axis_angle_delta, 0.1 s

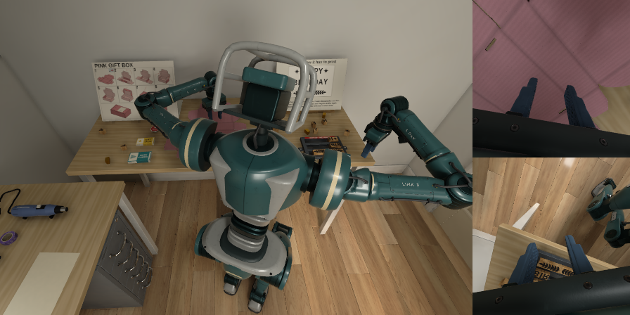R 341 -359 147, 1 0 -100, -86 50 0, 42. L 411 336 76, 0 1 -100, 84 -54 -1, 42. Base. Camera -451 -116 801, 64 25 -72, 36 -93 -1

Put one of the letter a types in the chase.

right position: 0.0 0.0 0.0
left position: 0.0 0.0 0.0
base: -0.9 3.1 2.3
